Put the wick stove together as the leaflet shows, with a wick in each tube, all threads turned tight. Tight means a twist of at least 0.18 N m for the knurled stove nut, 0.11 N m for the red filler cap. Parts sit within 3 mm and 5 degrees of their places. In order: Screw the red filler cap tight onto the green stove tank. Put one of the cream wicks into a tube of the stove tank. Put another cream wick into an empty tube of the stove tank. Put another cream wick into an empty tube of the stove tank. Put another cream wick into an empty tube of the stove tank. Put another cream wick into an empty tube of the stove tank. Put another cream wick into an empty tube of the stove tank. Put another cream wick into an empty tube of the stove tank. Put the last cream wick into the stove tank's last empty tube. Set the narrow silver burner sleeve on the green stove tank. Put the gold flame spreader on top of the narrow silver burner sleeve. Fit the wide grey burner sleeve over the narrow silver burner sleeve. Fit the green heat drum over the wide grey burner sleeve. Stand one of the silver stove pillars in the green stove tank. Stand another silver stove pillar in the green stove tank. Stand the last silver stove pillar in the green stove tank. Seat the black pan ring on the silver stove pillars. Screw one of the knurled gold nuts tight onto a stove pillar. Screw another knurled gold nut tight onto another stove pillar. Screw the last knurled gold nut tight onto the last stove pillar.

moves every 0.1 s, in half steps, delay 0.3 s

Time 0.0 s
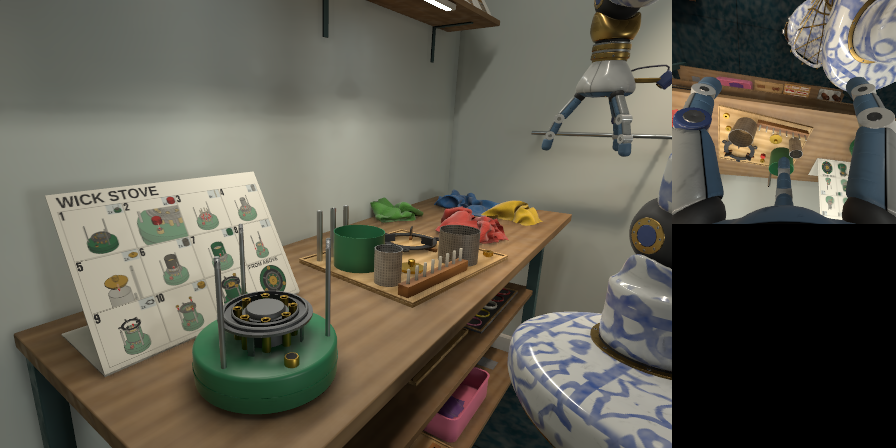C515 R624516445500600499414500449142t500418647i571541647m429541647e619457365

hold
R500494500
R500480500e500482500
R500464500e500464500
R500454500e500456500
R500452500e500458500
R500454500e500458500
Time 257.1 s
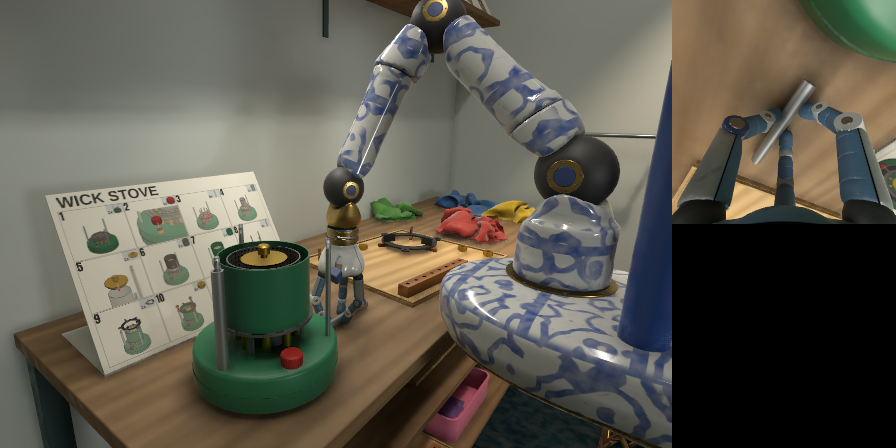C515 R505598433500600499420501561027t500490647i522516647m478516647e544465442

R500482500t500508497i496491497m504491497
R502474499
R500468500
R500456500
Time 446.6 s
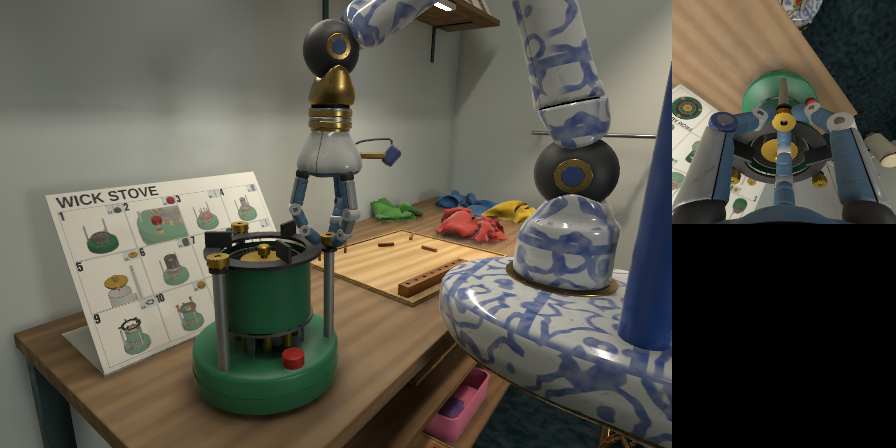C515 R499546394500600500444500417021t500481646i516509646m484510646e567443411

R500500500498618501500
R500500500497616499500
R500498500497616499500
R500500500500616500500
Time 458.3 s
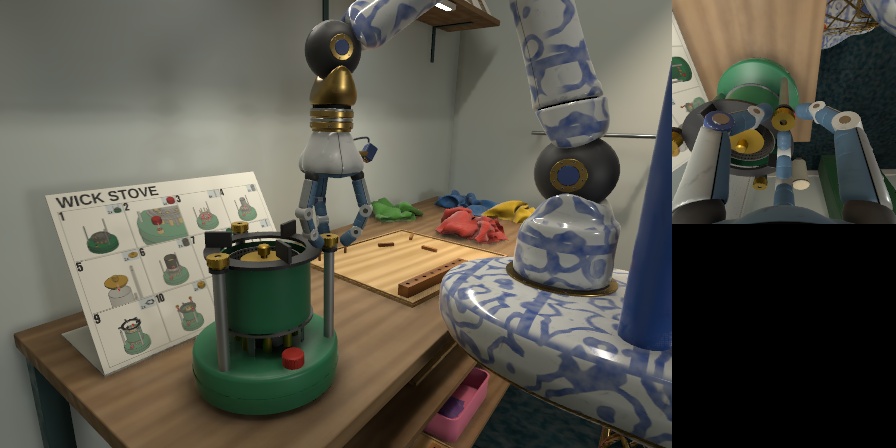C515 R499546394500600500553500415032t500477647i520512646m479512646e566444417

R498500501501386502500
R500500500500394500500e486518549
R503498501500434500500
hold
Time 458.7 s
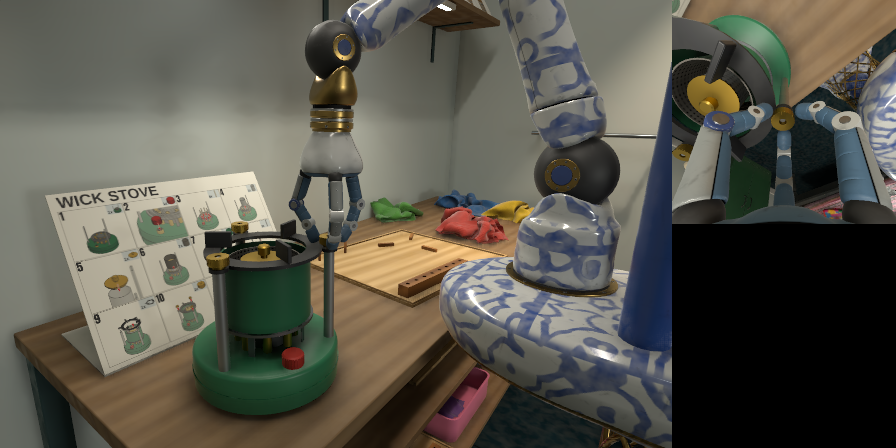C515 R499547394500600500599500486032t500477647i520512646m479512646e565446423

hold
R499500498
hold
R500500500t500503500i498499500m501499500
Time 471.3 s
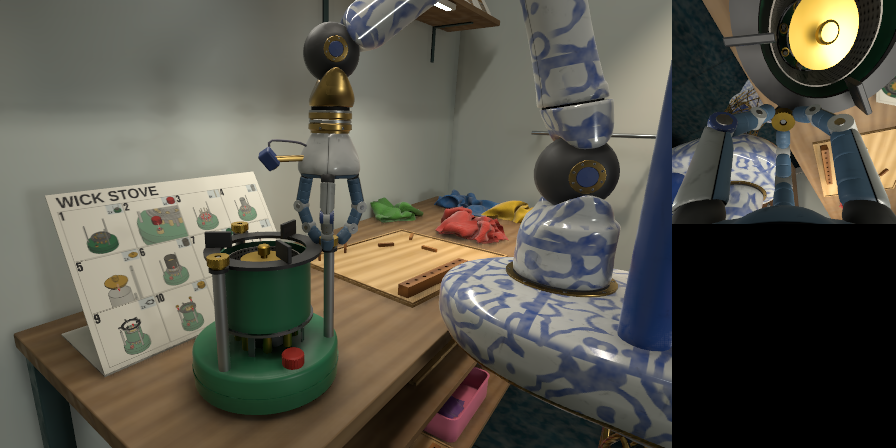C515 R499547394500600500501500600025t500479646i516512646m482510646e568442406

Ri502501500
Rt500499500i503500501m499501501
Rt500499500
Rt500499500i503500501m499501501
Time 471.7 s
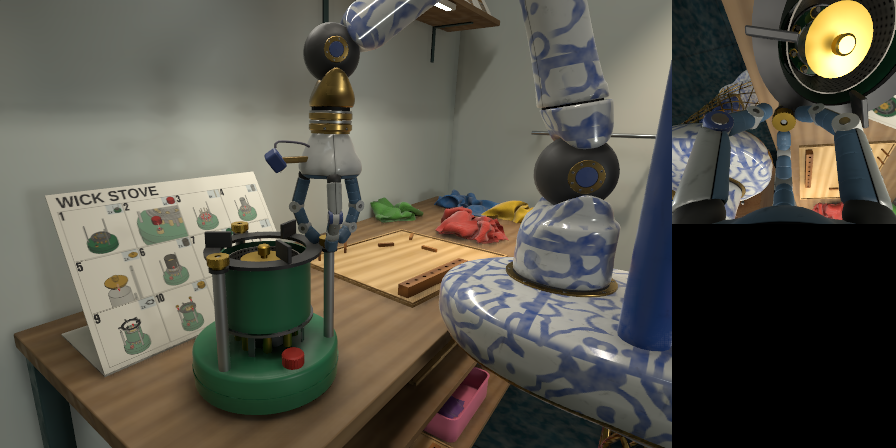C515 R499547394500600500482500598031t500476646i518513645m479512645e568442406

Rt500499500i502500501
Rt500504500i498498500m503498500
R500500500502498499500t500510500i492495500m508495500
R498498501t500501499i498498499m502499499
Rt500507497i491494496m510494496
R500500500500502500500t500513493i484490490m517490490
R500500500500506500500t500519492i478487487m524487486
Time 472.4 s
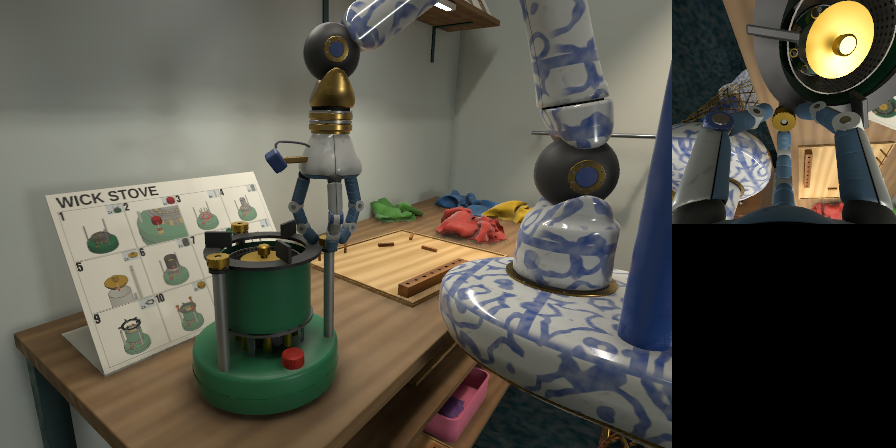C515 R499547394500600500481500598025t500480647i518511646m482510647e568442406

R500498500500510500500t500516493i480489489m521488488
R500498500500518500500t500511495i486493493m514490492
R500498500500526500500i485494493
R500500500500530500500
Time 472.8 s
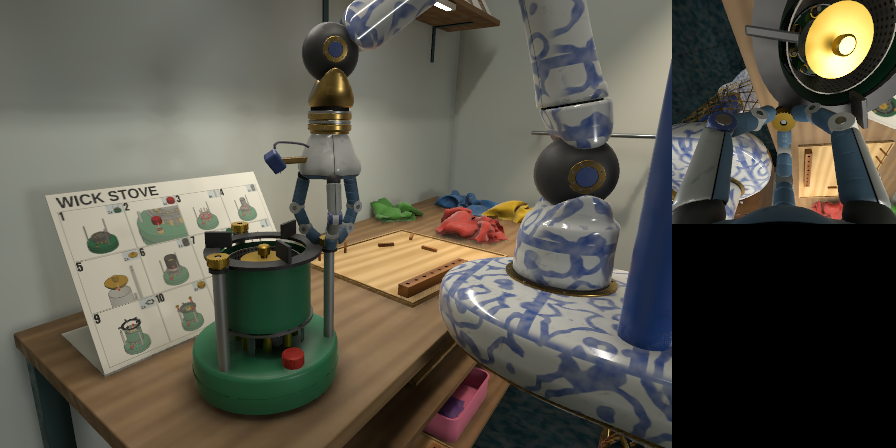C515 R499547394500600501484500599021t500482645i516508645m484510645e567442406

R500500500500532500500m514488492
R500498500500532500500t500512495i483494492m514487491
R500498500500532500500t500513494i480494490m516485489
R500500500500530500500t500515492i478493488m518483487
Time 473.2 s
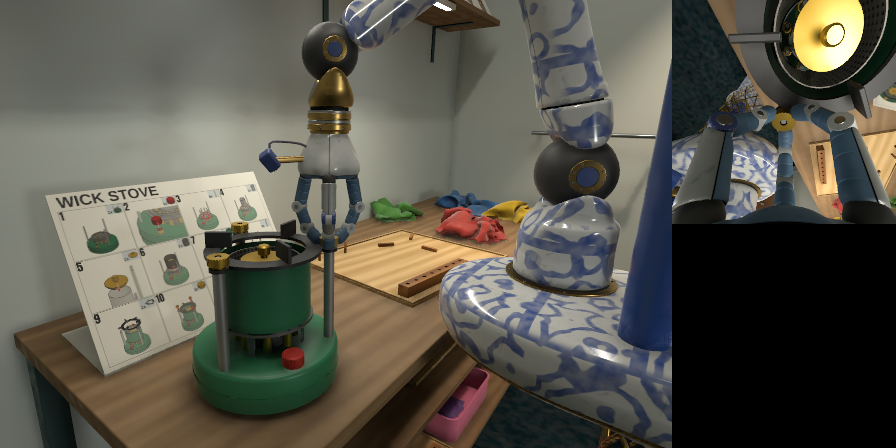C515 R499547394500600500503499600021t500481645i516508645m485511645e567442405

R500500500500528500500t500516492i477494488m519483487
R500500500500524500500m518482487
R500498500500518500500i476495488
hold
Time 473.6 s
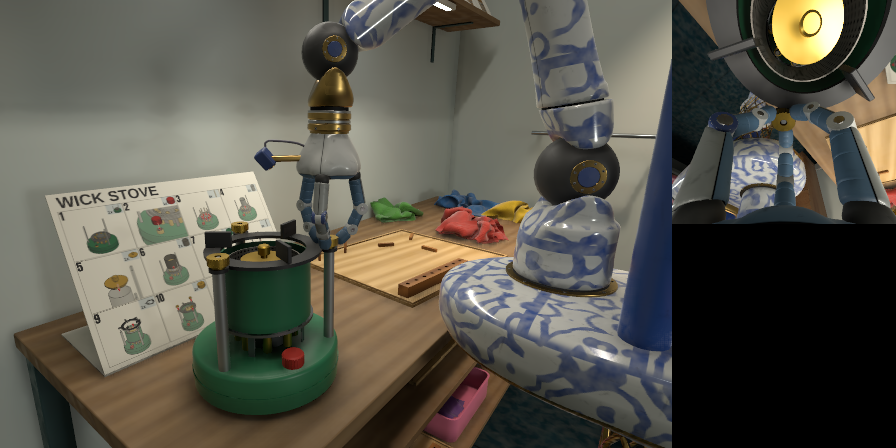C515 R499547394500600501526499596020t500482645i516506645m486512645e567442405

Ri476496488m517480487
hold
Ri475497487m516479487
Rt500510496i484498493m511487493
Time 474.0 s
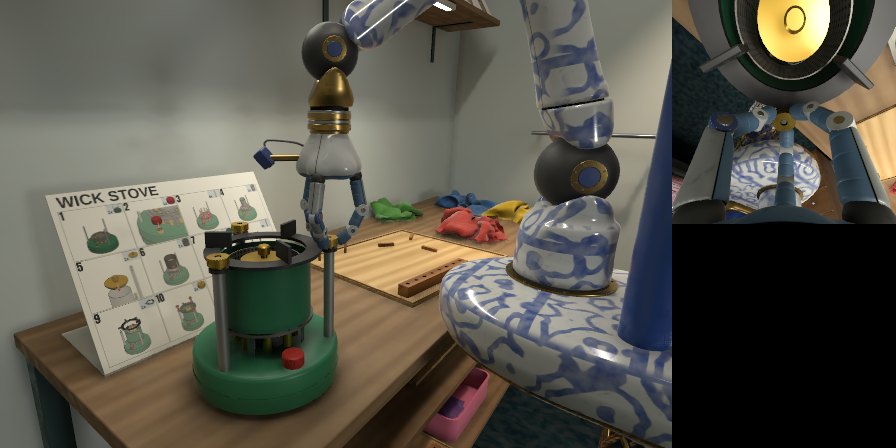C515 R499547394500600501536499593020t500482645i517506645m486512645e567442405

R500500500498502501500t500502499i497499499m502498499
Rt500499500i501499500m500501500
R500500500500498500500t500499500i502500500m499501500
R500500500500488500500t500498500i501501500m499501500
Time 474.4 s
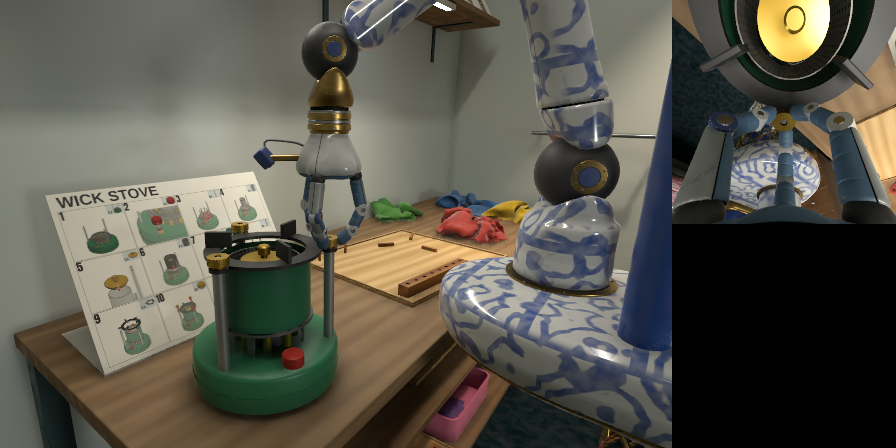C515 R499547394500600500536499593021t500482645i516507645m485511646e568442405

R500500500500472500500t500498500i502501500m498501500
R500500500500464500500t500497500i502502500m498501500
R499500498500478500500t500498500i502501500
Rt500498500i502502500m497500500
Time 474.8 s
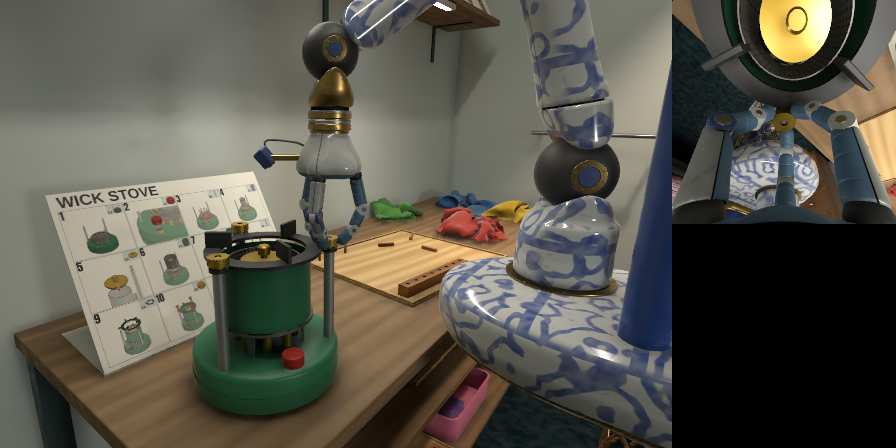C515 R499547394500600500530500596026t500479646i519508645m484514646e568442405

Rt500498500i502503500m497499500
Rt500498501i502503501m497499501
Rt500498501i501503501m497499501
hold
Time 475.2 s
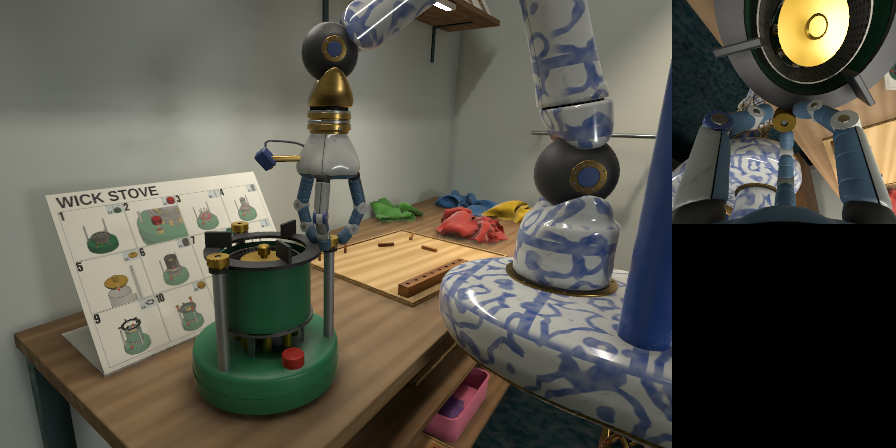C515 R499547394500600500516500599031t500477646i521509645m481514646e567442405

R501500502500498500500t500504500i497499500m503497500
Rt500510500i492496500m509495500
R501498502501498502500t500502499i498499499m503498499
R501498502t500507497i490495496m510494495
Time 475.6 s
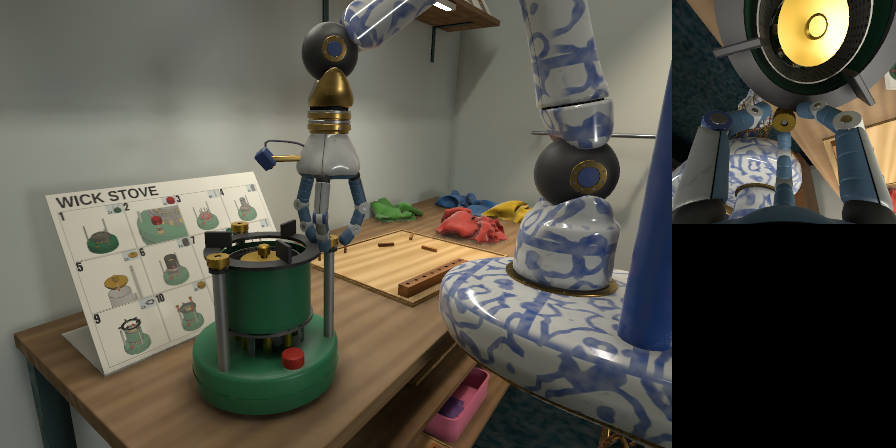C515 R499547394500600500516500599034t500475647i522512646m478513647e567442405

Rt500513493i484491491m518490489
R498500501500504500500t500519491i478487487m524486485
R500498500500512500500t500514494i484491491m518490490
R500498500500520500500t500512495i486492493m517491491
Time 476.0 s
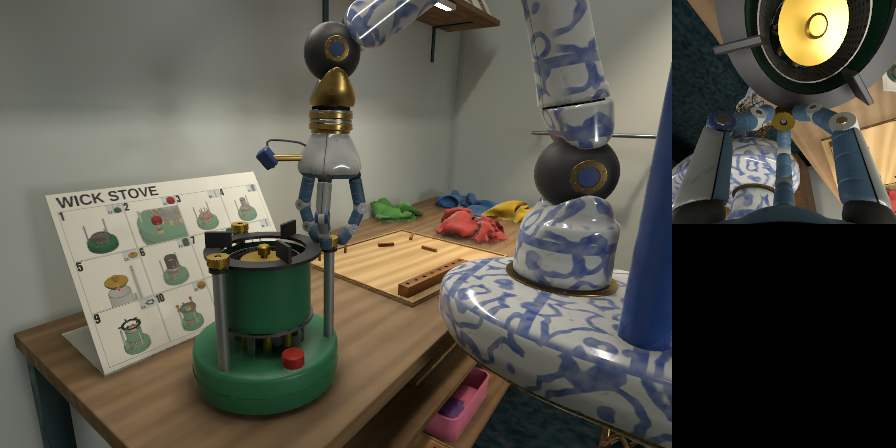C515 R499547394499600500515500599022t500481646i516509645m483509646e568442405

R500498500500526500500
R498498501500530500500i486493493m515490492
R498500501500532500500t500514494i482493491m516488491
R498500501499532498500t500515493i480492489m517485489
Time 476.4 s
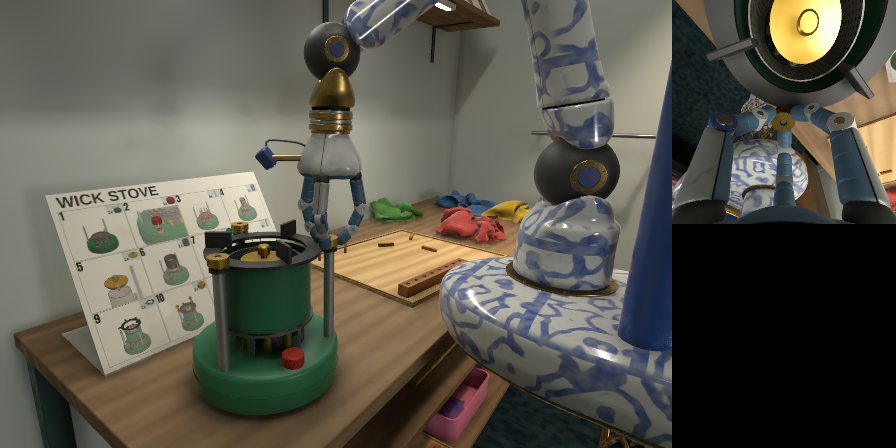C515 R499547394499600500528500596021t500481646i516508645m485511645e568442405

R499498503500532500500t500517491i477492487m519483486
R499500503500530500500m518482486
R500500500500528500500i477495488m518481486
R500498500500524500500i478497488m517480486
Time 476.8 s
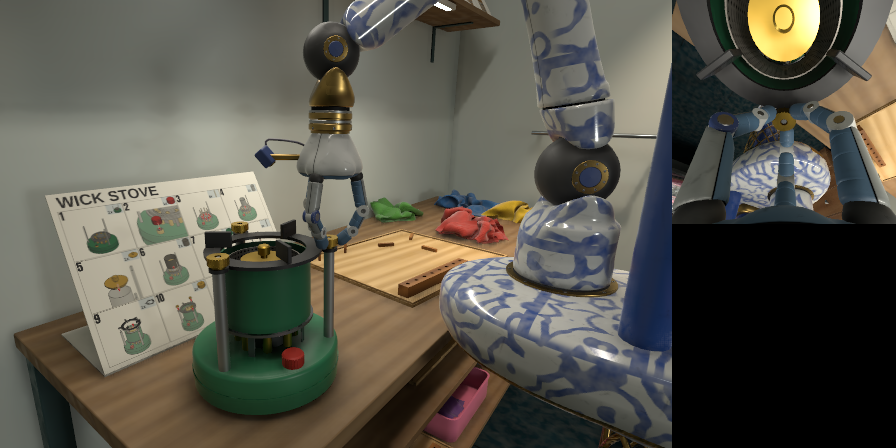C515 R499547394500600500550500587020t500481646i516505645m486513646e568442405

R502498499500518500500m516478486
Ri477499488m516477486
Rm515476486
Ri476501489m515475486
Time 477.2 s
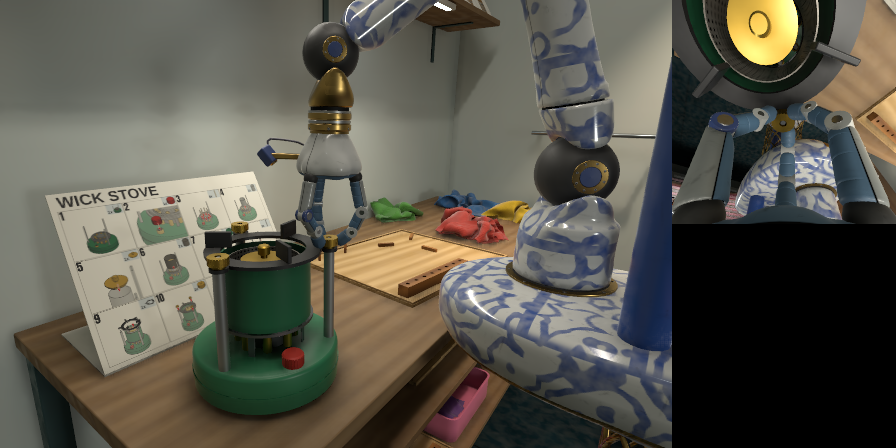C515 R499547394500600500564500577020t500482645i516503644m487514646e568442404

hold
Rt500510495i487497494m512486492
Rt500502499i497500499m502497499
R502498499498500501500t500499500i501500500m499500500
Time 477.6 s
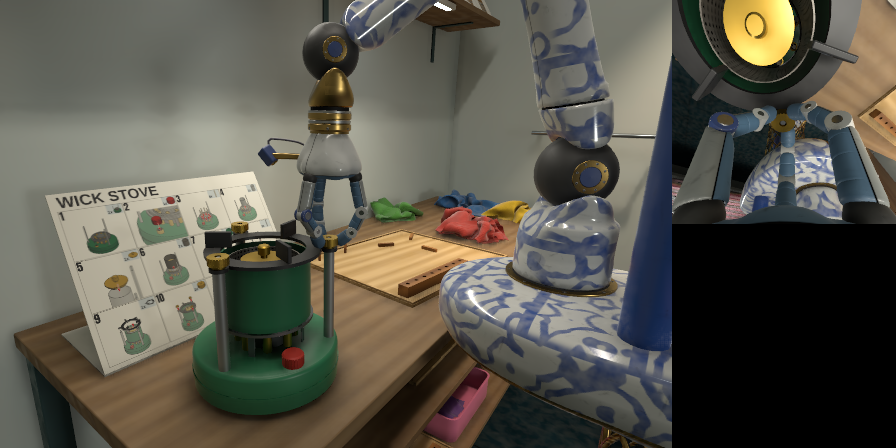C515 R499547394500600500565500576020t500482645i516504644m487514646e568442404

R500500500498498501500t500499500i501501500m498500500
R500500500500486500500t500498500i501502500m498500500
R500500500500460500500t500498500i501502500m497500500
R500500500500448500500t500497500i502503500m496501500
R500500500500468500500m497501500
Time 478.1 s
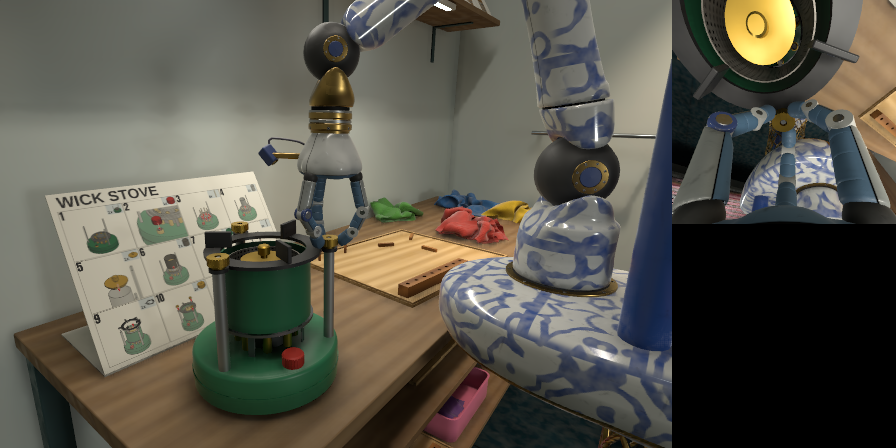C515 R499547394499600500563501578024t500480646i518503645m486516646e568442404

Rt500498500i502503500m497500500
Rt500498500i502504501m497498500
Ri502505501m497498500
Rt500498501m497498501
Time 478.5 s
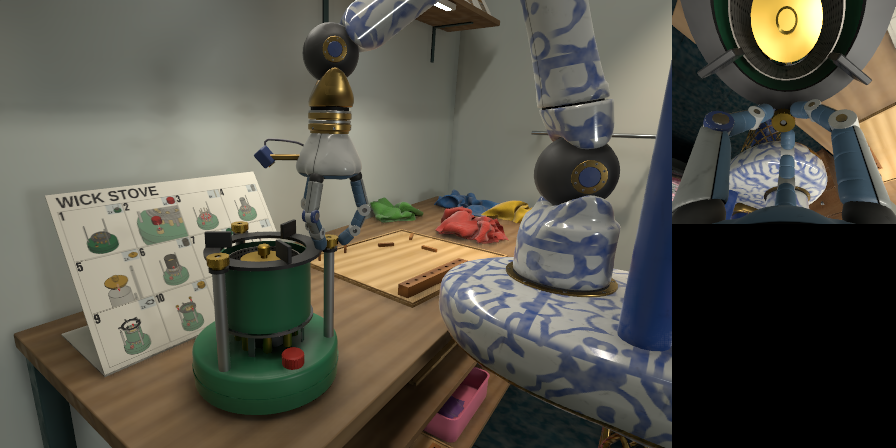C515 R499547394500600499540501591030t500477646i520506645m482516646e568442405

Ri501503501
R500498500t500503501i497500501m502497501
R500498500502498499500t500509500i492497501m508494500
R500498500t500502499i498499499m503498499
